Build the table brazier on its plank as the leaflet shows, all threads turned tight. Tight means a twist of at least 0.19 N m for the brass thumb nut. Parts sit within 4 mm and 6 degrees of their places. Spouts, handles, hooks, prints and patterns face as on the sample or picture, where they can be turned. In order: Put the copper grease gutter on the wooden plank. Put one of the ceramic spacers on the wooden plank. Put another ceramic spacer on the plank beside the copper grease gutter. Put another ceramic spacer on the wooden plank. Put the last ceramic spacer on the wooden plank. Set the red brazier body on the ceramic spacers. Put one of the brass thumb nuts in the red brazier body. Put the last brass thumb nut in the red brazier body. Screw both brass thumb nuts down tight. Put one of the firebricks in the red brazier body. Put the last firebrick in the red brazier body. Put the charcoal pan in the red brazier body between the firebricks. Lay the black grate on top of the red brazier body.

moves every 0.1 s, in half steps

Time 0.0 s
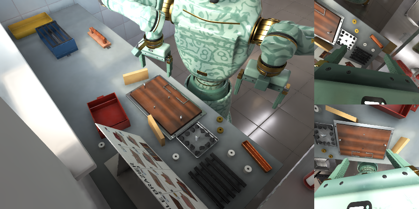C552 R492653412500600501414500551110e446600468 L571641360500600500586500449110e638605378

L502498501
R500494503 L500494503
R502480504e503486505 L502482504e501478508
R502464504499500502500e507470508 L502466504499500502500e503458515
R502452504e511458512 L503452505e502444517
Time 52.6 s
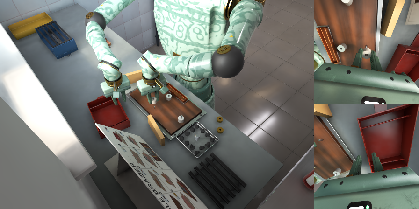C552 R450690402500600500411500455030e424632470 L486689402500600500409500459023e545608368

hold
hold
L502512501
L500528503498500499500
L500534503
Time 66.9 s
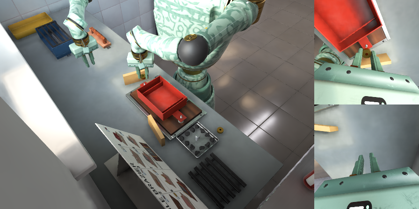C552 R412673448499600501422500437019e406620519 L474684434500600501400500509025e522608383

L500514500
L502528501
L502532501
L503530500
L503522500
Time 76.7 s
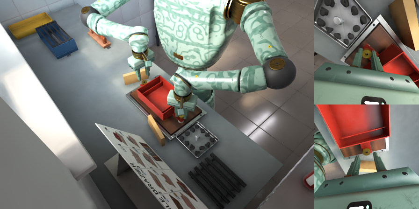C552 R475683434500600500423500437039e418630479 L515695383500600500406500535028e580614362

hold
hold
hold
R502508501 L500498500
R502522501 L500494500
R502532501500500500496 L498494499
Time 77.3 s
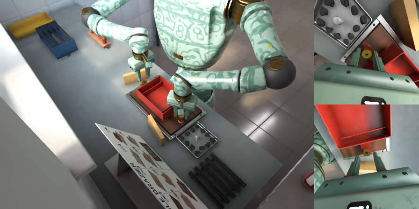C552 R475686435501600500423500437039e418632479 L515695383500600500406500535035e580614362

R500536500 L500496500
R500534500 L500498500
R502528501
R502518501500476500500e507522508 L500498500500476500500
R500508500500436500500e507520508 L502498501500434500500
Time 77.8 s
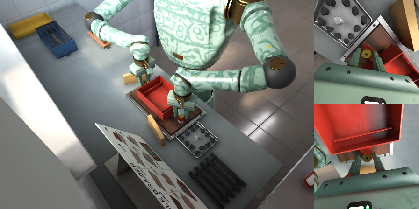C552 R475694434501600500427500432035e420638481 L515694383500600500404500529035e580614362

R500500500500410500500e505516507 L502500501500404500500
R500498503502400501500 L500500500500394500500
R502498501502398501500 L500500500500394500500
R500500500500398500500e506516505 L502498501500394500500
R500500500500398500500 L500498503500392500500
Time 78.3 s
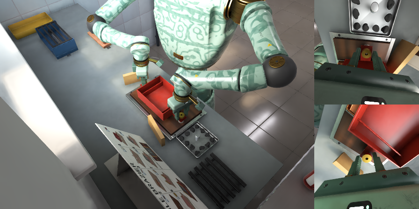C552 R475694434501600500508500400035e421642482 L515694383500600500420500440035e580612361

R500500503500398500500 L499498502500394500500e490488500
R502498501500398500500 L500500500501394498500
R500498500500398500500e508518506 L502500501500394500500
R500500500500398500500 L502500501500394500500
R502500501500398500500 L500498500500394500500
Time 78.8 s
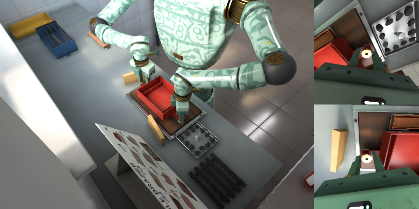C552 R475694434501600500586499448035e423646484 L515694383500600500507500400035e578610361

R502500501500398500500e509516505 L499498502500394500500
R500500500502400501500 L499498502500394500500
R500500500502398501500 L502500501500392500500
R502498501500398500500e509518507 L502500501500394500500e496486499
R502498501500398500500 L500500500502394501500
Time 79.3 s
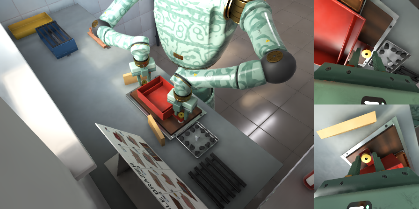C552 R475694434500600500592500539035e425650485 L515694383500600500587500451035e577607361

R500500503500398500500 L500498500500394500500
R500500500500398500500e511518509 L502498501500392500500
R500500500501400498500 L502498501500394500500
R500500500502422501500 L500500500500418500500
R500500500500460500500 L499500502500458500500
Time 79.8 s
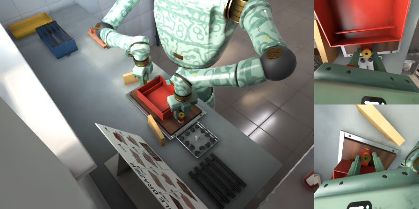C552 R475694434500600500528500596035e427653487 L515694383500600500592500540035e576605361

hold
R500498503
R500498503500500500465 L500498500500502500465
hold
R500500500 L500500500
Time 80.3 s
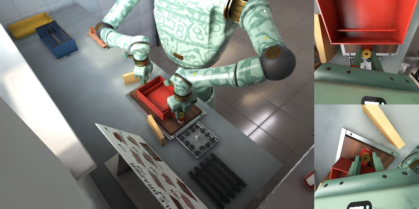C552 R475694434501600500523500597035e427654487 L515694383500600500590500544025e576605361

hold
hold
hold
hold
hold
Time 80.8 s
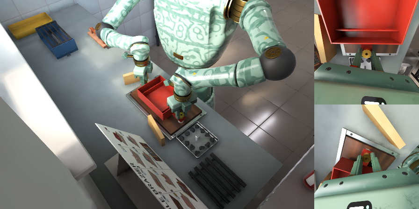C552 R475694434501600500523500597025e427654487 L515694383500600500590500544025e576605361

R502500501500526500500e501500498 L500500500500524500500
R502500501500570500500 L500500500500568500500
R502500501500600500500 L500500500500600500500
R502500501500610500500e491484493 L500500500500610500500
R502500501499610502500 L500500500500610500500
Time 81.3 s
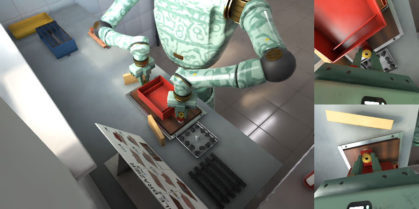C552 R475694434501600500583499556025e426651486 L515694383500600501596500473025e577607361

R502500501499610502500 L500502500500610500500
R502500501499610502500e492486494 L500502500500612500500
R500500500499612502500 L500502500500612500500
R500500500499612502500 L500502500500610500500
R500500500499610502500 L500502500500610500500e503504500
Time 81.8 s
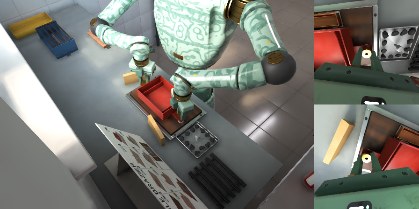C552 R475694434501600500591499458025e423646484 L515694383500600500527500404025e578609361

R500500500499610502500 L500502500500610500500
R500500500499612502500e497488495 L500502500500612500500
R500500500499610502500 L500502500500612500500
R500500500499610502500 L500502500500610500500
R500500500499610502500 L500502500500610500500
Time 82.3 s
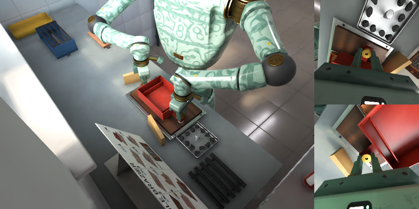C552 R476694434501600500511500401025e421642483 L515694383500600500431500428025e579611361

R500500500499612502500e495488496 L500502500500610500500
R500500500499612502500 L500502500500612500500
R500500500499610502500 L500502500500612500500
R500500500499610502500 L500502500500610500500
R500500500499610502500e497490495 L502502501500610500500
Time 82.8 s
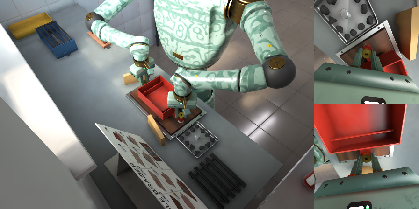C552 R476694434501600500420501440025e420638481 L515694383500600500402500522025e580614362

R500500500499610502500 L502502501500610500500
R500500500499610502500 L502502501500610500500
R500500500499612502500 L502502501500610500500
R500500500499612502500e498490496 L502502501500612500500e502502501
R500500500499610502500 L503502500500612500500
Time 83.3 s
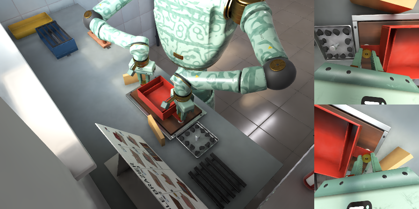C552 R475694434501600500407501537025e419635480 L515694383499600500468500595025e581616362

R500500500499610502500 L503502500500612500500
R500500500499610502500 L503502500500610500500
R500500500499610502500 L503502500500610500500
R500500500499586502500 L501502498500586500500
R500500500499544502500 L501502498500544500500
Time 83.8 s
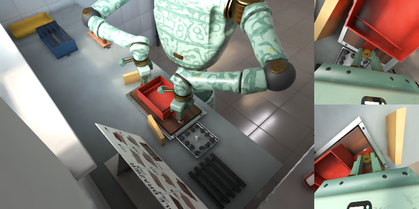C552 R475694434501600500470500596025e418631479 L515694383499600501554500584025e582618362

Re502506501
hold
hold
hold
R500500500500500500510 L501502498500498500510
hold
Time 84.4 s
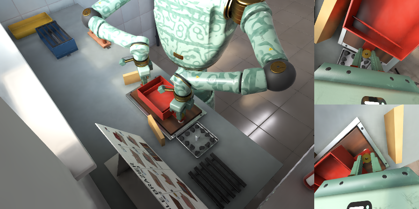C552 R475694434501600500472500596027e418632479 L515694383499600501556500583027e582618362

hold
L502498501
R500498500499474502500 L502498501500476500500
R500498500499432502500 L502498501500432500500
R502500501502400501500 L500500500500400500500
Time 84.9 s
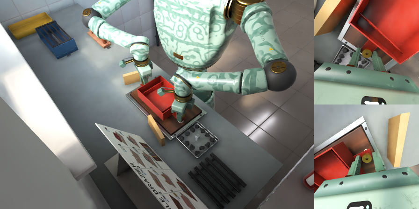C552 R475694434501600499451501587035e418632479 L515695383499600501535500594035e582618362

R502500501502392501500e505516504 L499500502500390500500
R502500501500390500500 L499498502500390500500
R499500502500388500500 L502498501500390500500e494486498
R500500500502390501500 L502500501500390500500
R502500501502390501500e505516504 L500500500498388499500
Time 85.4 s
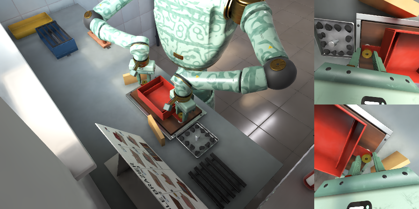C552 R475694434500600500400501503035e419635480 L515695383499600500438499579035e581615362

R502498501502390501500 L500498500500390500500
R499500502500388500500 L500498500500390500500
R500500500500388500500e505516507 L502500501500388500500
R500500500502390501500 L502500501500388500500
R502500501502390501500 L500498500500390500500
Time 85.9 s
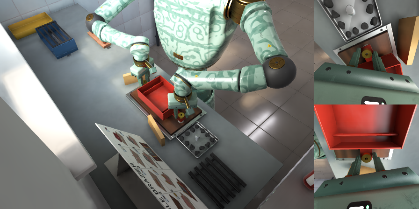C552 R475694434501600500446500416035e420639482 L515695383500600500401500488035e580613362

R502498501500390500500e505516507 L500498500501390498500
R502498501500390500500 L500500503501390498500
R499500502500390500500 L500500503500390500500
R500500500502390501500e508516506 L500498500500388500500e494486498
R502500501502390501500 L500498500500390500500
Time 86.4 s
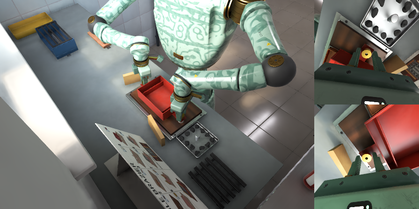C552 R475694434500600500544500410035e422643483 L515695383500600500460500408035e579611361

R502500501500390500500 L499500502500390500500
R502500501500390500500e507518508 L500500503500390500500
R500498500500390500500 L502498501500390500500
R502500501500390500500 L502498501500390500500
R500500500500390500500e509518507 L500500500500388500500
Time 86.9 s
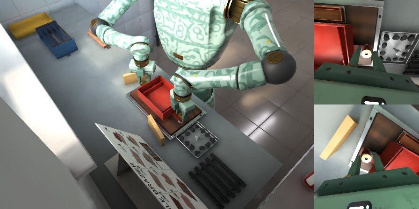C552 R475694434501600500600499491035e424647485 L515695383500600500557500418035e578609361

R500500500502390501500 L500500500500390500500
R500500500502390501500e511518506 L500500500500390500500
R502500501501390498500 L502500501500390500500
R500498503501390498500 L502498501500390500500
R500498503500388500500e511520506 L499498502500388500500e493486499
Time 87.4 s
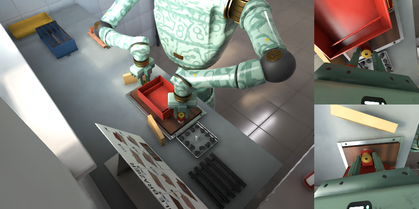C552 R475694434501600500560499580035e426652486 L515695383500600500600500506035e577607361

R500500500500414500500 L499498502500412500500
R500500500500458500500 L500498500500458500500
hold
L502500501
R500500500500500500465 L502500501500500500465
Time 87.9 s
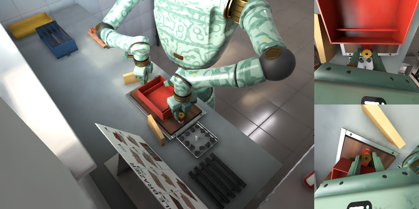C552 R475694434501600500524500597035e427654487 L515694383500600500590500544035e576605361

hold
hold
hold
R502500501500526500500 L500500500500524500500
R502500501500568500500 L500500500500568500500
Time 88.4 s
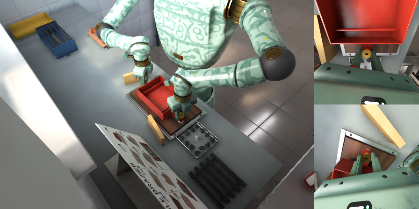C552 R475694434501600500531500595026e427653487 L515695383500600500592500539026e576606361

R502500501500600500500e491486495 L500500500500600500500
R502500501499610502500 L500500500500610500500
R502500501499612502500 L502500501500612500500
R502500501499612502500e491484495 L502500501500612500500
R500500500499610502500 L502500501500610500500
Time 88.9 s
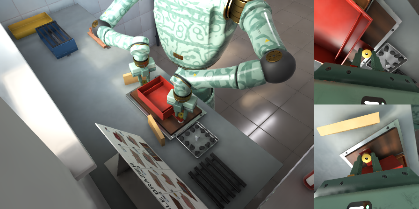C552 R475694434501600500596499527026e424649485 L515695383500600500583500444026e577608361

R500500500499612502500 L502500501500610500500
R500500500499612502500e494486495 L502500501500610500500
R500500500499612502500 L502500501500612500500
R500500500499610502500 L502500501500612500500
R500500500499610502500 L503500500500612500500
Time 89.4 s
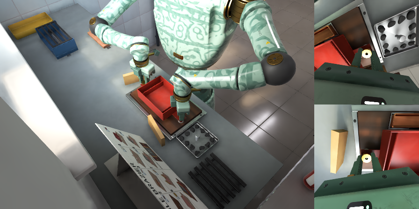C552 R475694434501600500572499431026e422645484 L515695383500600500495500400026e578610361

R500500500499612502500e495488493 L503500500500612500500
R500500500499612502500 L503500500500610500500
R500500500499612502500 L501500498500610500500
R500500500500612503500 L501500498500612500500e503500500
R500500500500612503500 L501500498500612500500
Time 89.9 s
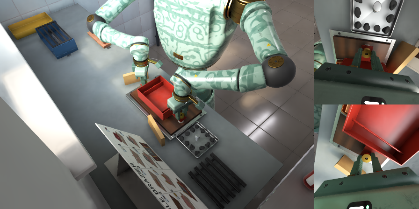C552 R475694434501600500478500402026e421640482 L515695383500600500412500452026e579612361

R500500500499612502500e498490496 L501500498500612500500
R500500500499612502500 L501500498500612500500
R500500500499610502500 L501500498500610500500
R500500500499612502500 L501500498500610500500
R500500500499612502500e498490493 L501500498500612500500
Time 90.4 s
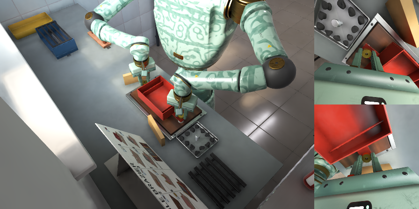C552 R475694434501600500405501469026e420637481 L515695383500600500414500551026e580614362

R500500500499612502500 L501500498500612500500
R500500500499610502500 L501500498500610500500
R500500500499612502500 L501500498500612500500
R500500500499612502500 L501500498500612500500
R500500500499612502500e498492496 L501500498500610500500
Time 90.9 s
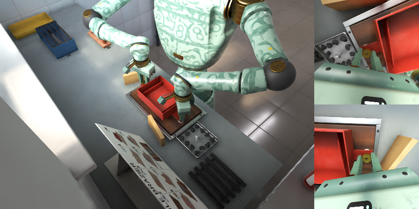C552 R476694435501600500426501567026e419633479 L515695383500600500501500600026e581617362

R498500499499610502500 L500500500500610500500
R498500499499586502500 L500500500500586500500
R498500499499542502500 L500500500500544500500e500496500
hold
R498500499499502502500
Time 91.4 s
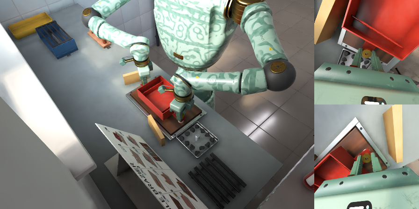C552 R476694435501600500476500597026e418631479 L515695383500600500557500582026e582618362

hold
hold
R498500499499498502510 L500500500500500500510
R498500499499498502509 L500500500500500500509
hold
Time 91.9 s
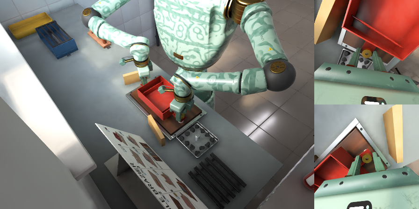C552 R475694434501600500476500597035e418631479 L515695383500600501557500582035e581618362

hold
R502498501500474500500 L502498501500474500500
R502498501500432500500 L502498501500430500500
R502500501502400501500e502516504 L500500500500400500500
R502500501502390501500 L500500500500392500500
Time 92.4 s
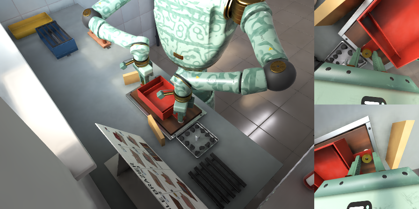C552 R475694434500600500437500578035e419633479 L515695383500600500517500599035e581617362

R502500501503390500500 L500498500500390500500
R500498500500390500500 L500498500500390500500
R500498500500390500500e504516508 L500500503500390500500
R499500502500390500500 L500500503498390499500
R500500500502390501500 L500498500498390499500
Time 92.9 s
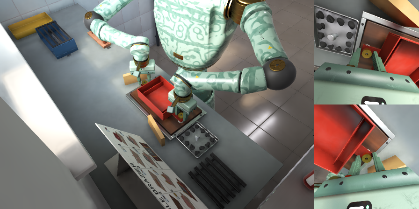C552 R475694434501600500401501487035e419636481 L515695383500600500425500566035e580615362

R502500501502390501500e505514504 L500498500500390500500e494486498
R502500501500390500500 L500500500500390500500
R500500500500390500500 L502500501500390500500
R499500502500390500500e506516505 L502498501500388500500
R502498501502390501500 L502500501500388500500
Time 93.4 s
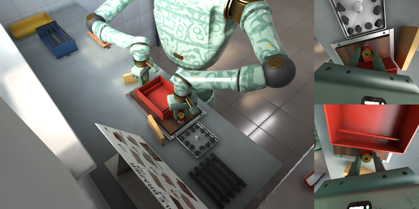C552 R475694434501600500459500409035e421640482 L515695383500600500405500470035e579613362

R502498501502388501500 L500500500500388500500
R500500500500388500500e505516507 L500498500500390500500
R500500500500390500500 L500498500500390500500
R500500503500390500500e507518508 L500500503500390500500
R502498501500388500500 L500500503500388500500
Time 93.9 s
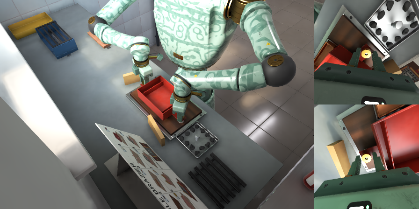C552 R475694434501600500558500418035e422644483 L515695383500600500477500403035e579611361

R502500501500390500500 L500498500500390500500e493486499
R500500500500390500500e509516505 L500498500500390500500
R500500500502390501500 L500500500502390501500
R502500501502390501500e511518506 L502500501502390501500
R502498501500390500500 L502498501500390500500
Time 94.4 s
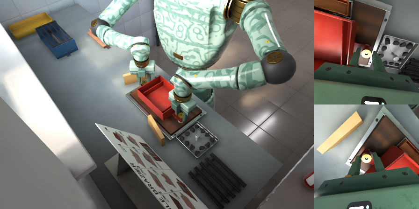C552 R475694434500600500600500507035e424648485 L515695383499600501572501430035e578609361

R500500503501390498500 L500498503500390500500
R499500502500390500500e508518506 L499500502500390500500
R500500500500390500500 L500500500500390500500
R500498500500388500500e513518506 L500498500500388500500
R502498501500414500500 L500498500500414500500
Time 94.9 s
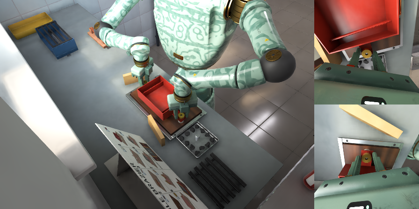C552 R475694434501600500545500589035e427653487 L515695383499600500597500526035e576607361

R502500501500458500500 L502500501500458500500
hold
hold
R500498500500502500465 L500498500500500500465
hold
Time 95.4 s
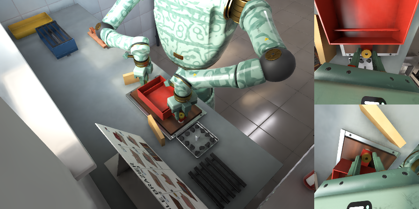C552 R475694434501600500528500596033e427653487 L515695383500600500590500543026e576606361

R502500501500500500500
R502500501
R502500501500524500500 L500498500500526500500
R502500501500568500500 L500498500500570500500
R502500501500600500500e491488495 L500498500500600500500
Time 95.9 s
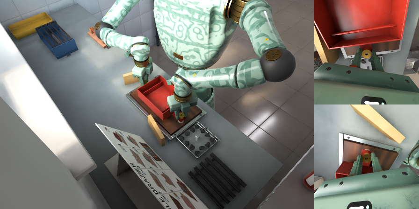C552 R475694434501600500549500587026e426652486 L515695383500600500598500521026e576607361

R502500501500610500500 L500498500500610500500
R502500501499610502500 L500498500500610500500
R500500500499612502500 L500498500500610500500e503502500
R500500500499612502500 L500498500500610500500
R500500500499610502500e494488498 L500498500500610500500
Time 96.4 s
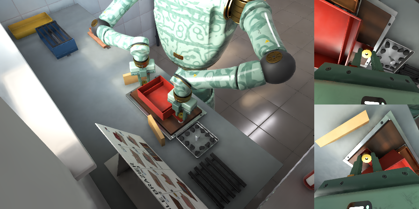C552 R475694434501600500600499504026e424647485 L515695383500600500569500428026e577609361

R500500500499610502500 L500498500500612500500
R500500500499610502500 L500498500500612500500
R500500500499612502500 L500498500500612500500
R500500500499612502500e495490493 L500498500500610500500
R500500500499610502500 L501498498500610500500
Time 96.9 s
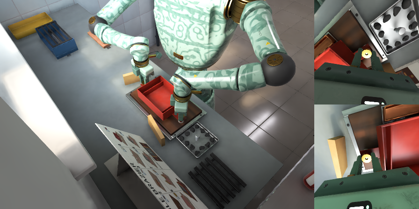C552 R475694434501600500555499416026e422644484 L515695383500600500474500403026e578611361

R500500500499610502500 L501498498500612500500
R500500500499612502500 L501498498500612500500
R500500500499612502500e497488495 L501498498500610500500
R500500500500610503500 L501498498500610500500
R500500500500610503500 L501498498500610500500e503498500
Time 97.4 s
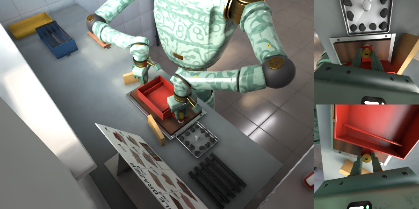C552 R475695434501600500457501410026e420640482 L515695383500600500404500472026e580614362

R500500500499612502500 L501498498500612500500
R500500500499612502500 L501498498500612500500
R500500500499610502500e498490496 L501498498500610500500
R500500500499610502500 L501498498500610500500
R500500500499610502500 L500498497500610500500
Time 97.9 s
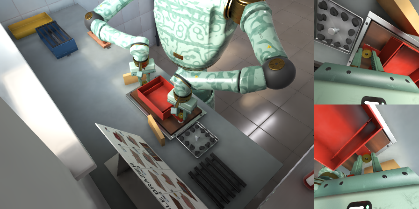C552 R476695434501600500400501491026e419637481 L515695383500600500427500569026e580615362

R500500500499610502500 L500498497500610500500
R500500500499610502500e498490493 L500498497500610500500
R500500500499610502500 L500498500500610500500
R500500500499612502500 L500498500500612500500
R500500500499612502500 L500498500500612500500
